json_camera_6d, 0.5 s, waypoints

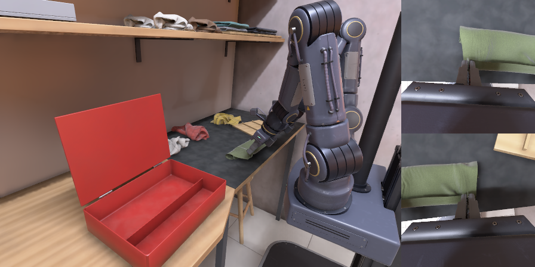R 329 20 1066, -40 67 62, 65 -28 71, 3. L 206 70 927, -40 67 62, 64 -28 71, 3. Base. Camera 471, 2 -93 -38
{"right": {"position": [0.329, 0.020, 1.066], "rotation": [-0.649, -0.688, 0.325, 0.648, -0.276, 0.710], "gripper": 0.003}, "left": {"position": [0.206, 0.070, 0.927], "rotation": [-0.652, -0.687, 0.322, 0.644, -0.277, 0.713], "gripper": 0.003}, "base": [0.000, 0.000, 0.000]}

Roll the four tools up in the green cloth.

{"right": {"position": [0.325, 0.048, 1.081], "rotation": [-0.648, -0.688, 0.326, 0.649, -0.275, 0.710], "gripper": 0.006}, "left": {"position": [0.202, 0.098, 0.942], "rotation": [-0.652, -0.686, 0.323, 0.645, -0.277, 0.713], "gripper": 0.006}, "base": [0.000, 0.000, 0.000]}
